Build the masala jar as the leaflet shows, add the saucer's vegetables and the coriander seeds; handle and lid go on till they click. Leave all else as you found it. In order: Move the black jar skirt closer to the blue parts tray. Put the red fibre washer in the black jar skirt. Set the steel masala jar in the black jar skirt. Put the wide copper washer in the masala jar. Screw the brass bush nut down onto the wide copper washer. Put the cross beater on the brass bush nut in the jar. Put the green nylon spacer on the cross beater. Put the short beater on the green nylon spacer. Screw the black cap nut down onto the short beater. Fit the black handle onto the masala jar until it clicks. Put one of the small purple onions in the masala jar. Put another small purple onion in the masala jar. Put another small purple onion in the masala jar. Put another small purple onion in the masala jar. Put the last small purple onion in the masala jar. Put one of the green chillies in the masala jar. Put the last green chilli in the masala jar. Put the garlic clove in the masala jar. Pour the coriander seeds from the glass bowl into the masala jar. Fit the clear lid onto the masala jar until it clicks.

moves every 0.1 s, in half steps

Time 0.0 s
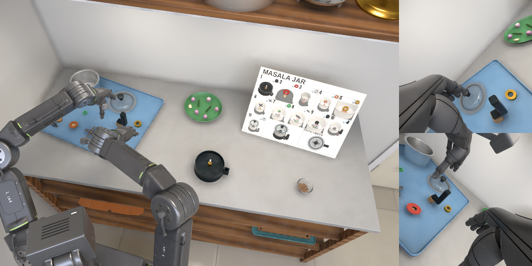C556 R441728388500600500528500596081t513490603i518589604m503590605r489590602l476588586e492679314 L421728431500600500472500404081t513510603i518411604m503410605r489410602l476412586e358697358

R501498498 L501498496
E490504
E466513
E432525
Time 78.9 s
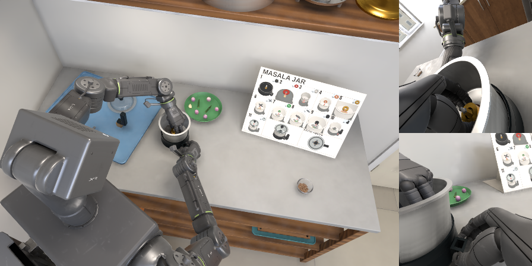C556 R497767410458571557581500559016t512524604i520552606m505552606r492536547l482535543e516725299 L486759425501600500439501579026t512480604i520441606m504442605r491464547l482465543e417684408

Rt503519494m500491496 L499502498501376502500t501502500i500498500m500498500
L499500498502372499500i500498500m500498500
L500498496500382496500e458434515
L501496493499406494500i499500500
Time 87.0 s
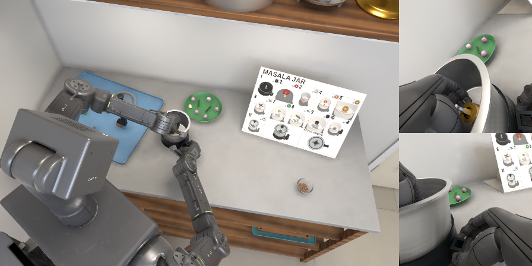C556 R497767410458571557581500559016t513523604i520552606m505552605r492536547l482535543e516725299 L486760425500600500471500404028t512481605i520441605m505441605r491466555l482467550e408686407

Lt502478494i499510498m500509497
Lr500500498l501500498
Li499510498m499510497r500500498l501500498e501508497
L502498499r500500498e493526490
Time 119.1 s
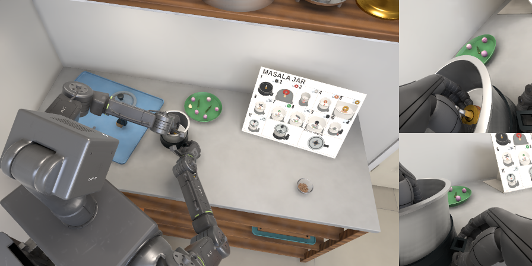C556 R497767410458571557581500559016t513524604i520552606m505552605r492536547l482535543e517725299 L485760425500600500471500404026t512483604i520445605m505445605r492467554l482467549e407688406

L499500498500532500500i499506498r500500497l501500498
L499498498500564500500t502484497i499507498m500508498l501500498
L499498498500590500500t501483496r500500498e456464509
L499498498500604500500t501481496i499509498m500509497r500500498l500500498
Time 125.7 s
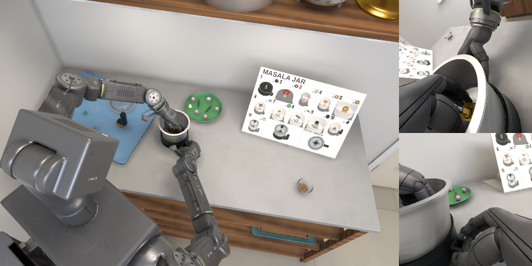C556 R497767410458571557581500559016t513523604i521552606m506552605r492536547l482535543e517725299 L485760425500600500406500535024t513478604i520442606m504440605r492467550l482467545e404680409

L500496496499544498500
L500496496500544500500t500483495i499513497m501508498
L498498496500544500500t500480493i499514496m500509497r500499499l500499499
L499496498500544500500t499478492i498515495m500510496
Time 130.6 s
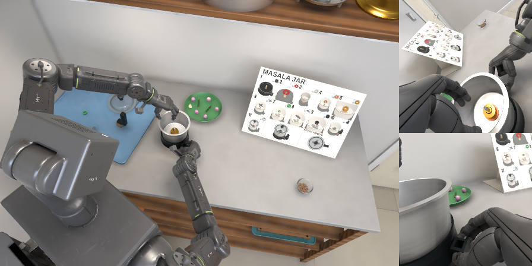C556 R497767410458571557581500559016t513523604i521551606m505552605r492536547l482535543e517725299 L478737426500600500400500492040t513487605i520434606m506434605r492466555l482468550e387667408

Le486568484
Rt503519495i498491497m499492497 Le487570482
Le491570480
L499498498e496572478
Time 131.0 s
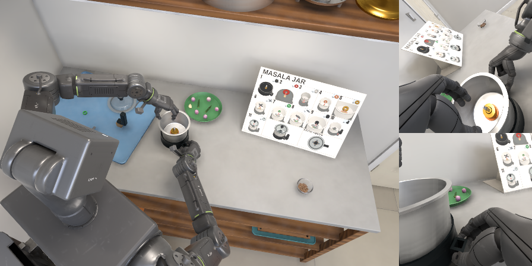C556 R497767410458571557581500559016t513523605i520552606m505552605r492536547l482535543e517725299 L478738426500600500400500492040t513487605i520434606m506434605r492466555l482468550e385677406

Le499574474
Le505578472
Le509582467
Le516588462
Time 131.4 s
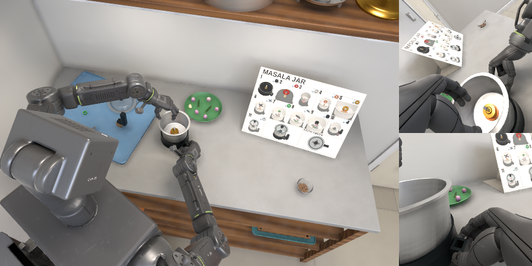C556 R497767410458571557581500559016t513523605i520552606m505552605r492536547l482535543e517725299 L478737426501600500400501492040t513487605i520434606m506434605r492466555l482468550e384689401

Le525592458
Le533594452
Le542596448
L497500499e542580452
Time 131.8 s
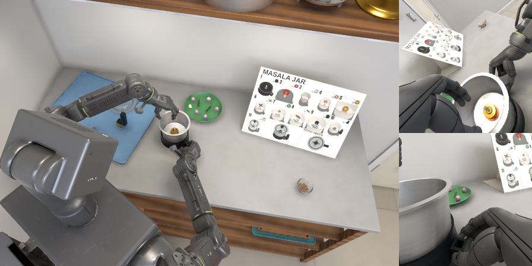C556 R497767410458571557581500559016t513523605i520552606m505552605r492536547l482535543e517725299 L478737426501600500400501492040t513487605i520434606m506434605r492466555l482468550e388704394

L497500499501500502500e531552468
L499498498
hold
Rt502519494
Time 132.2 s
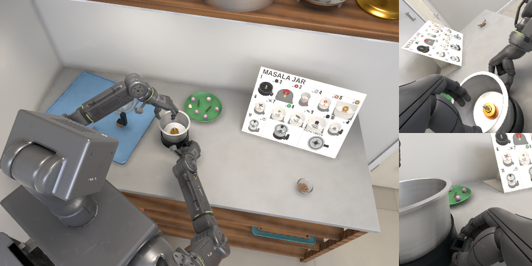C556 R497767410458571557581500559016t513523605i520552606m505552605r492536547l482535543e517725299 L477738426500600500400500492040t513487605i520434606m506434605r492466555l482468550e392710390

hold
hold
L481488498500498500500t500502500i500498500m500498500e477484506
L455480499500496500500t500505500i500495500m500495500e445464510
L410486500500490500500e399446500
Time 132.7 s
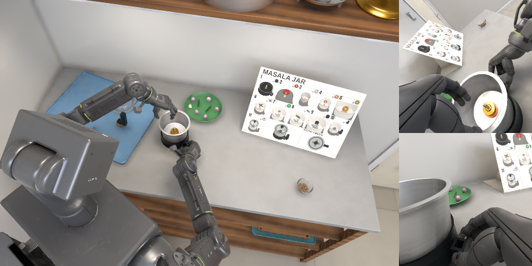C556 R497767410458571557581500559016t513523605i520552606m505552605r492536547l482535543e517725299 L475736427500600500400500491044t513488605i520432606m506432605r492466555l482468550e389708391

L373496501500488500500
L348508499500484500500
L337512500500484500500
L334514499500484500500
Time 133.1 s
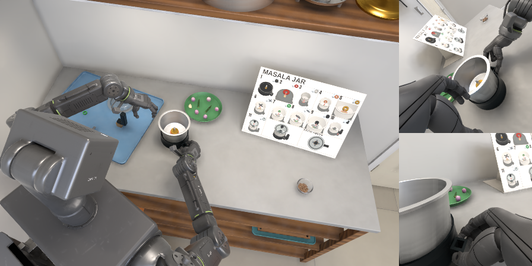C556 R497767410458571557581500559016t513523605i520552606m505552605r492536547l482535543e517725299 L457737427501600500401501484050t513492605i520429606m506429605r492466555l482468550e367698386

L335512501498484501500e383414437
L337512500499486503500e406452420
L336512503499484503500e428494401
L332512502501484502500e444518392
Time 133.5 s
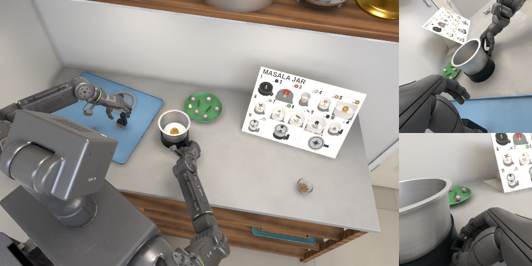C556 R497767410458571557581500559016t513523605i520552606m505552606r492536547l482535543e517725299 L428739428501600500403501475050t513492605i520429606m506429605r492466555l482468550e350689374

L327516502502482504500e456522395
L333534502500484504500
L352554500500486504500
L396578499499490503500
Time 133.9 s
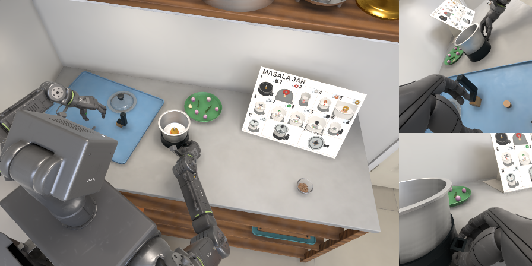C556 R497767410458571557581500559016t513523605i520552606m505552606r492536547l482535543e517725299 L402744429501600500406501467050t513492605i520429606m506429605r492466555l482468550e344693358

L441590496
L475572498
L492544497
hold
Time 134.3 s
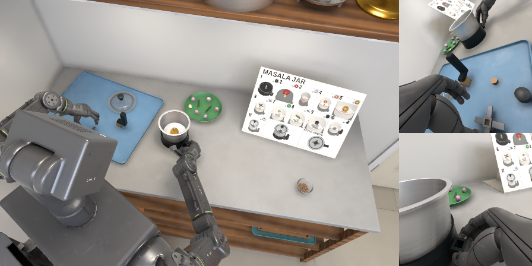C556 R497767410458571557581500559016t513523605i520552606m505552606r492536547l482535543e517725299 L395756429501600500407501464050t513492605i520429606m506429605r492466555l482468550e346697356

L498504496
hold
hold
L500518496t500494500i500504500m500505500
L499538494
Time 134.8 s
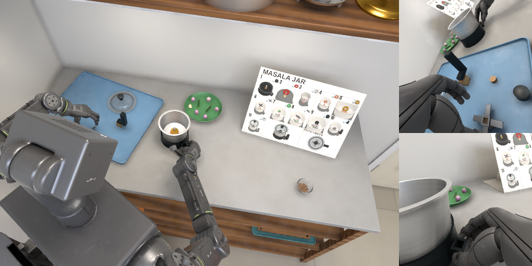C556 R497767410458571557581500559016t513523605i520552606m505552606r492536547l482535543e517725299 L395757429500600500407500464049t513491605i520430606m506430605r492466555l482468550e346697356

L500552491i500504500m500505500
L499552494t500496500i500505500m500505500
L499544494t500496500i500506500m500505500
L501532497i500506500m500505500
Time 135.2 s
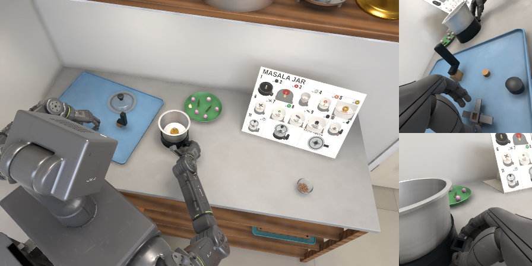C556 R497767410458571557581500559016t513523605i520552606m505552606r492536547l482535543e517725299 L395765428500600500407500464036t513485605i520436606m506437605r492466555l482468550e348701355

L501520497t500496500i500507500m500505500
Lt500496500i500507500m500505500
Lt500496500i500507500m500505500
Rt501519494 Lt500498500i500507500m500505500
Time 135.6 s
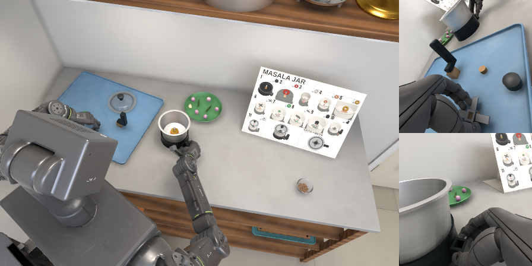C556 R497767410458571557581500559016t513523605i520552606m505552606r492536547l482535543e517725299 L395768428500600500407500464026t513481605i520443606m506442605r492466555l482468550e349702356

Lt500497499i499503499m500501499
Lt500491498i499504498m499502499r500500499l501499499
Lt501486497i499504498m499503498r500500497l501500498
Lm499504499
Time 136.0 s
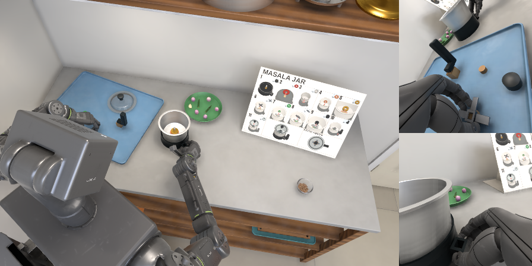C556 R497767410458571557581500559016t512523605i520552606m505552606r492536547l482535543e517725299 L395768428500600500407500464024t513481604i520445605m505443605r492466554l482467549e349702356

Lt501487497i500506498m500506498l501500498
Lr500500498l501500498
Lr500500498
Li499506499r500500498l500500498
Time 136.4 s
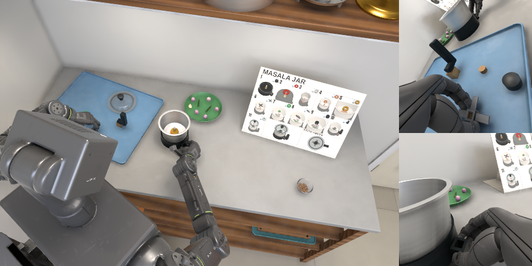C556 R497767410458571557581500559016t512523605i520552606m505552606r492536547l482535543e517725299 L395768428500600500407500464023t513480604i520445605m506443605r492466551l483467546e349702356

L501494497
L501480497r499500498l500500498
L501458497
L501428497
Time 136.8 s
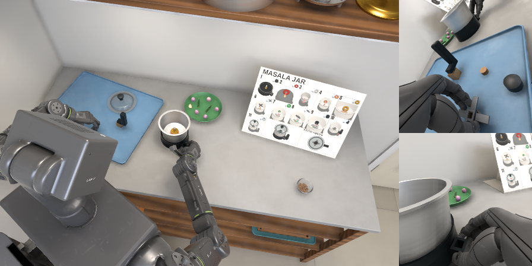C556 R497767410458571557581500559016t512523605i520552606m505552606r492536547l482535543e517725299 L395766428500600500407500464023t513480604i519445606m506443605r492466549l483467544e348701355

L505402496r500499498l500499499e473456499
L531386497500504500500
L564386495500510500500
L608410495500518500500
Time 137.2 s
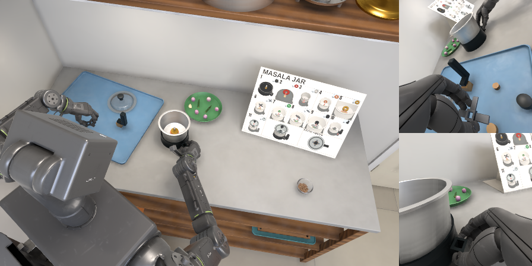C556 R497767410458571557581500559016t512523605i520552606m505552606r492536547l482535543e517725299 L398750428500600500406500466023t513479604i519445606m506443605r492465548l482466543e344694356

L639440491500524500500
L659462491500528500500
L668472491499528498500
L668476491499528498500
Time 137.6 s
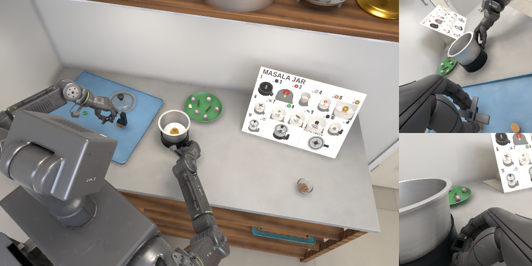C556 R497767410459571557581500559016t512523605i520552606m505552606r492536547l482535543e517725299 L422742427500600500402500479023t513479604i519445606m506443605r492465548l482466543e348689371

L663478491499528498500e582508603
L661478492502528499500e606552581
L665476495501528497500
L673474493501530497500
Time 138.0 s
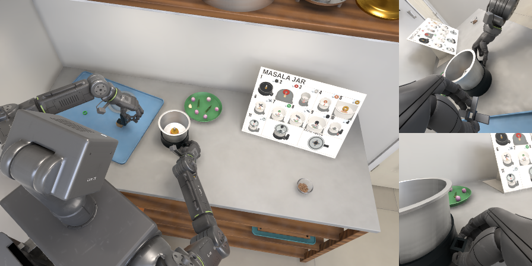C556 R497767410459571557581500559016t512523605i520552606m505552606r492536547l482535543e517725299 L447739426499600499400499494023t513479604i519445606m506443605r492465548l482466543e363693386

L677474492501530497500e656560563
L678474491501530497500e657530564
L669480490502528499500e651506561
L634510494502522499500e621506539
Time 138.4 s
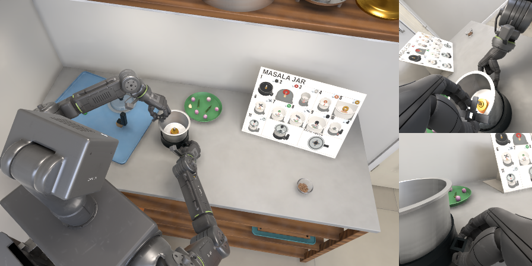C556 R497767410458571557581500559016t512523605i520552606m505552606r492536547l482535543e516725299 L474736426500600499400500510023t513479604i519445606m506443605r492465548l482466543e387701396

L592540493504516498500
L548544495
hold
L509512496
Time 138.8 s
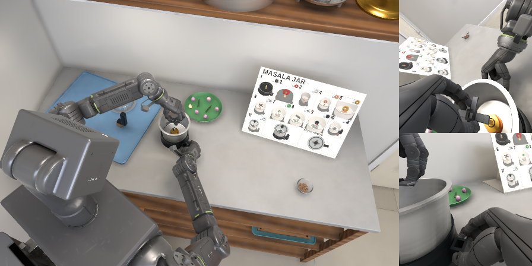C556 R497767410458571557581500559016t512523605i520552606m505552606r492536547l482535543e517725299 L485741425500600500401500516023t513479604i519445606m506443605r492465548l482466543e397703398

hold
hold
hold
hold
hold
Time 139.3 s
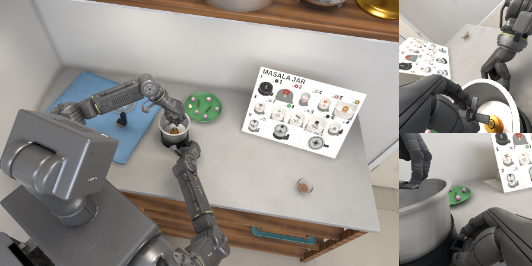C556 R497767410458571557581500559016t512523605i520552606m505552606r492536547l482535543e517725299 L486742425500600500401500517023t513479604i519445606m506443605r492465548l482466543e398703397

L501522497500498500500
L503544497
L505558496
L502558495
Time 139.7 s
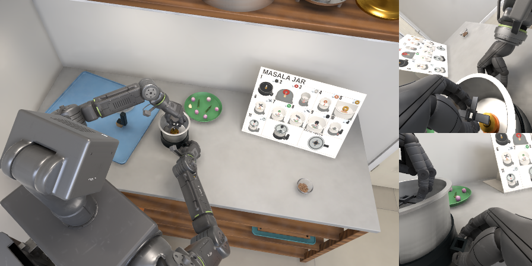C556 R497767410458571557581500559016t512523605i520552606m505552606r492536547l482535543e517725299 L487748425500600500401500516023t513479604i519445606m506443605r492465548l482466543e398705396

L502548495
L500540496
L501532497
L498528496
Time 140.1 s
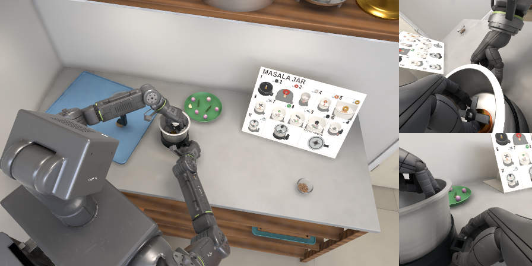C556 R497767410458571557581500559016t512523605i520552606m505552606r492536547l482535543e517725299 L487755425500600500401500516023t513479604i519445606m506443605r492465548l482466543e399707395

L501518497
L501510497
hold
hold
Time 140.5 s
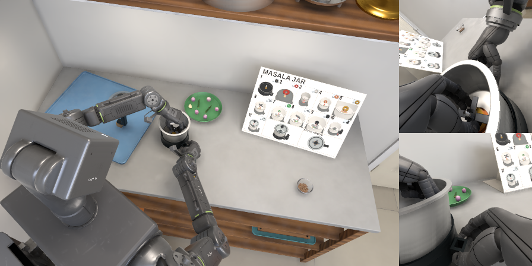C556 R497767410458571557581500559016t512523605i520552606m505552606r492536547l482535543e517725299 L487757425500600500401500516023t513479604i519445606m506443605r492465548l482466543e400708394

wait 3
Lt500494499i500503499m499503499
Lt500499500i500501500m500501500
Lt500501500i500499500m500499500
Lt500501500i500498500m500498500
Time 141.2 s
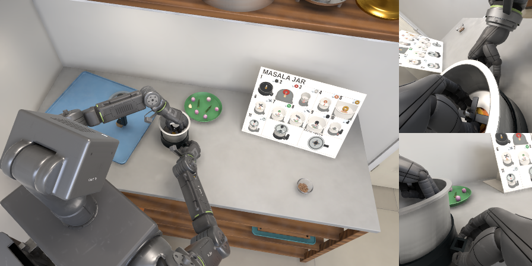C556 R497767410458571557581500559016t512523605i520552606m505552606r492536547l482535543e517725299 L487757425500600500401500516025t513481605i519444606m506442605r492465548l482466543e400708394

Lt500502500i500497500m500497500
Lt500502500i500497500m500497500
Lt500506500i500491500m500494500r500500502l500500502
Lt500504500i500493500r500501503l500501503
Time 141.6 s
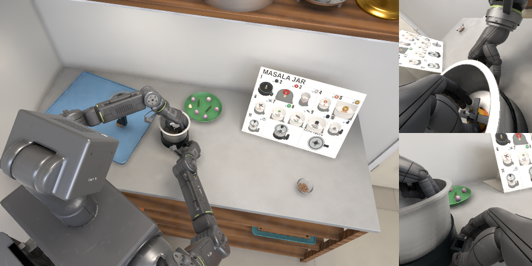C556 R497767410458571557581500559016t512523605i520552606m505552606r492536547l482535543e517725299 L487757425500600500401500516032t513484605i519440606m506438605r492465548l482466544e400708394

hold
Lr500501505l500501504
Lm499499500
Ll500500502
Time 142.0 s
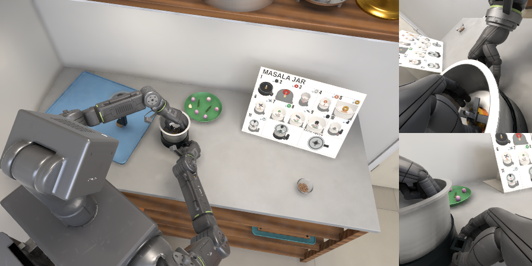C556 R497767410458571557581500559016t512523605i520552606m505552606r492536547l482535543e517725299 L487757425500600500401500516039t512487605i520435606m506436605r492467553l482468548e400708394

L501488497m499499500r500500502l501500501
L501472497l501500501
L501446497m500498500
L500422496
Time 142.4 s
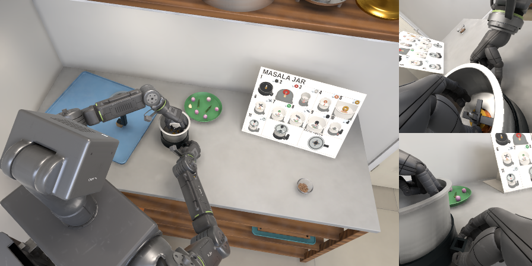C556 R497767410458571557581500559016t512523605i520552606m505552606r492536547l482535543e517725299 L487754425500600500401500516039t512487605i520435606m505435605r492467555l482468549e399707395

L498412496m500499500
L499412498m500501500
L499430498
hold
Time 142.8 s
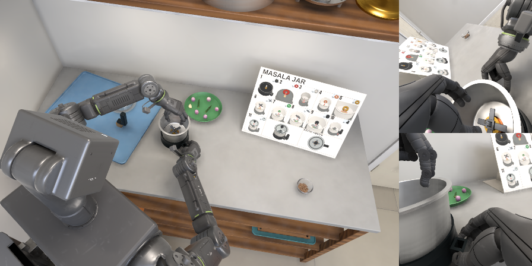C556 R497767410458571557581500559016t512523605i520552606m505552606r492536547l482535543e517725299 L487741425500600500401500516039t513487605i520435606m505435605r492467555l483468550e398703397

hold
L500492496
hold
hold
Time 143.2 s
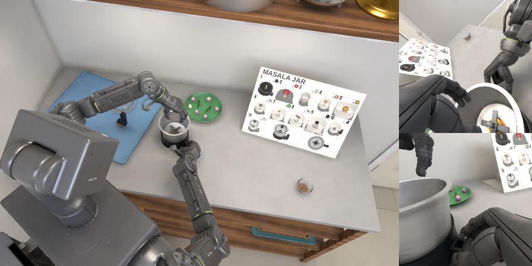C556 R497767410458571557581500559016t512523605i520552606m505552606r492536547l482535543e517725299 L487738425500600500401500516039t512487605i520435606m505435605r492467555l483468550e398702398

hold
Li500499500
Lt500506501i499493501m500508497
Lt500514501i496484501m499522483
Lt500520499i495480498m500527466
Lt500518498i494484497m500518466
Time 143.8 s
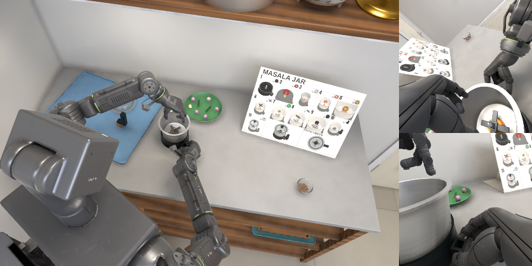C556 R497767410458571557581500559016t512523605i520552606m505552606r492536547l482535543e517725299 L487738425500600500401500516049t512499606i516419607m504456589r492467555l483468550e398702398

Lm501508477
Li498495498m501502488
hold
hold
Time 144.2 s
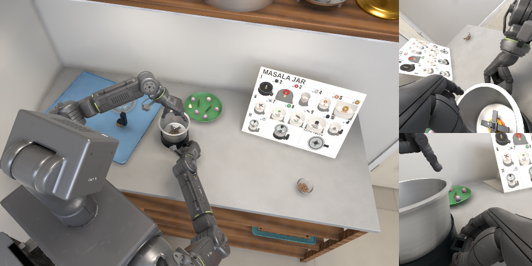C556 R497767410458571557581500559016t512523605i520552606m505552606r492536547l482535543e517725299 L487738425500600500401500516059t512510603i513413604m505464564r492467555l483468550e398702398

L479490503504490498500t500498501i500503501
L454484510508478494500t500493501i500507499
L413490520523460487500t500490498i500512491
L377502530537446481500t500488494i500511489
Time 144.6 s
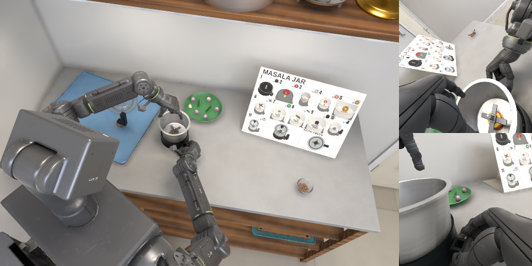C556 R497767410458571557581500559016t512523605i520552606m505552606r492536547l482535543e517725299 L481737427503600504400502506050t512505604i513422604m506464563r492467555l483468550e390701397

L352512533552436478500i500510487
L345514531559434480500t501496495i501510493
L349514530560434486500i501511497e367478407
L353514530555436490500t499505491e402514391
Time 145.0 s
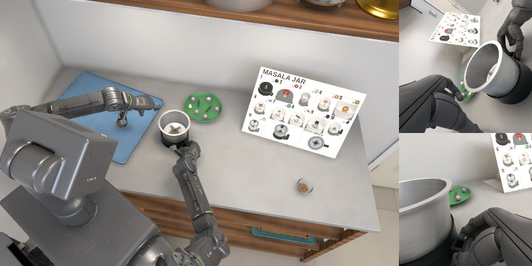C556 R497767410458571557581500559016t512523605i520552606m505552606r492536547l482535543e517725299 L460739433506595530404514476030t513491607i513434592m506464563r492467555l483468550e363695385

L349516536542432496500t499500488i500505500
L343518541527430501500t500492491i500503500
L336518547508426503500t500489494
L336518549489426501500t501490497
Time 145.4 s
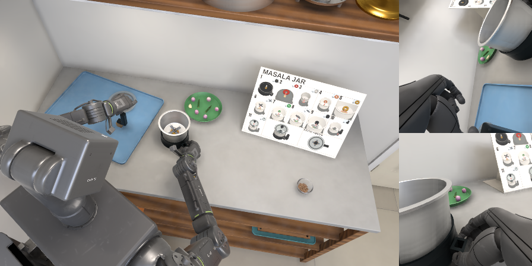C556 R497767410458571557581500559016t512523605i520552606m505552606r492536547l482535543e517725299 L433742441492587549421525444023t513488592i514441592m506464563r492467555l483468550e354700369

L336518551472426491500t500495499
L335518554459426482500
L335518554450426472500t500498500
L334518552449426466500t501497500
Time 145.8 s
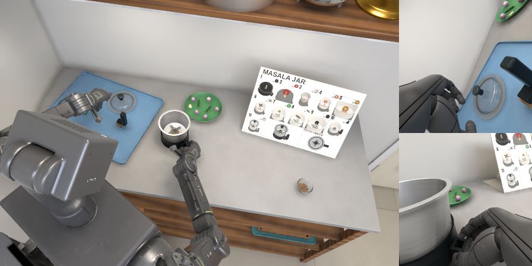C556 R497767410458571557581500559016t512523605i520552606m505552606r492536547l482535543e517725299 L407746449484595527451516414018t513483591i514441592m506464563r492467555l483468550e350698364

L340526549455428464500t500499499i500503499m500500499
L351540544464434466500t500499500i500501500e501494506
L393564531478452477500t500499499i500502499e510510507
L437580516t501499500i500499500
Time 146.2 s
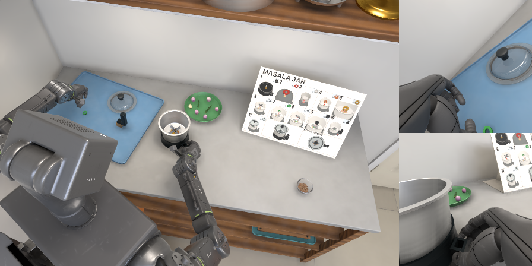C556 R497767410458571557581500559016t512523605i520552606m505552606r492536547l482535543e517725299 L385752455498600502485502401015t514481590i514443591m506464562r492467555l483468550e349696365

L471568504
L488542499
hold
L498504496500498500500
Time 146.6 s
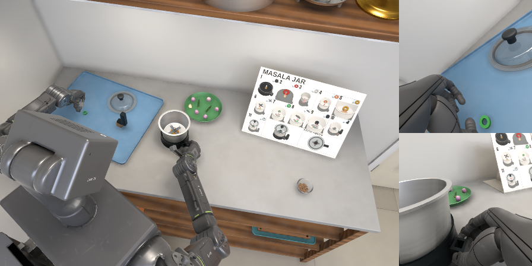C556 R497767410458571557581500559016t512523605i520552606m505552606r492536547l482535543e517725299 L381761456499600500490500400014t515480590i514442591m506464562r492467555l483468550e351699365

hold
hold
L503524492
L503548488
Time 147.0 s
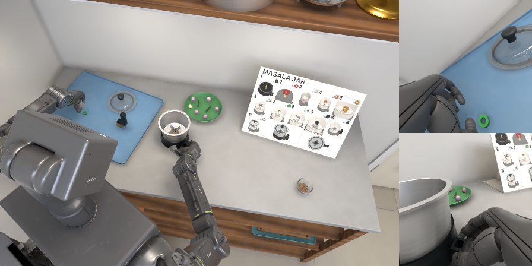C556 R497767410458571557581500559016t512523605i520552606m505552606r492536547l482535543e517725299 L381762456500600500491500400014t515480590i514442591m506464562r492467555l483468550e351699365

Rt502519493i498490497m500493497 L503558488
L500552491
L500540496
L500530496
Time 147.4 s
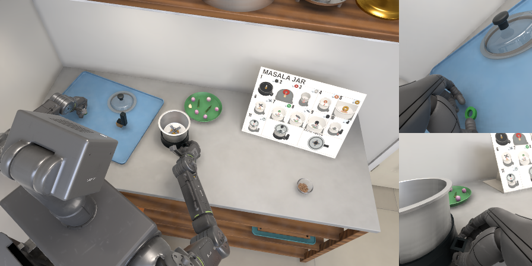C556 R497767410459571557581500559016t512524604i519552606m505552606r492536547l482535543e517725299 L381771455500600500491500400014t515480590i514442591m506464562r492467555l483468550e354703365

L501518497
hold
L501502497
hold
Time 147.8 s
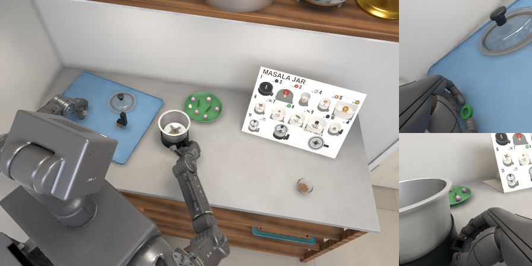C556 R497767410459571557581500559016t512524604i519552606m505552606r492536547l482535543e517725299 L382773455500600500491500400014t515480590i514442591m506464562r492467555l483468550e355705365

hold
hold
hold
L499500498
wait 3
L501500497
hold
Li499499501
Lt499499500
hold
hold
Lt500495500i500504501
Lt501495500
